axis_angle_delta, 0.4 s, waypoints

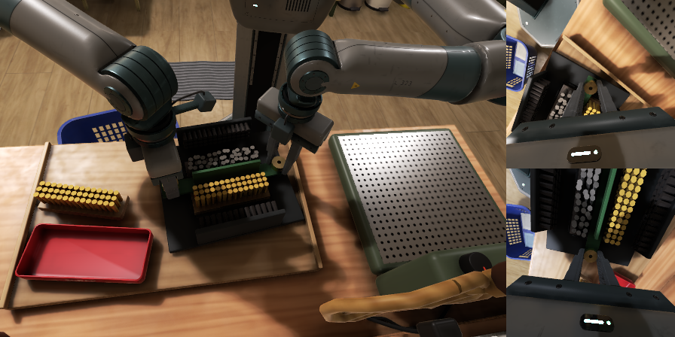R 612 -214 70, 0 0 -100, 92 39 0, 31. L 541 6 70, 0 0 -100, 56 83 0, 30. Base. Camera 886 -91 590, -53 7 -85, -3 99 10

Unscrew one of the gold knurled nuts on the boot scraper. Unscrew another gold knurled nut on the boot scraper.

right position: -0.1 0.0 0.0; rotation: 0.00 0.00 1.00 57.1; gripper: 0.1
left position: 0.0 0.0 0.0; rotation: 0.00 0.00 1.00 57.0; gripper: 0.1
base: 0.0 0.0 0.0
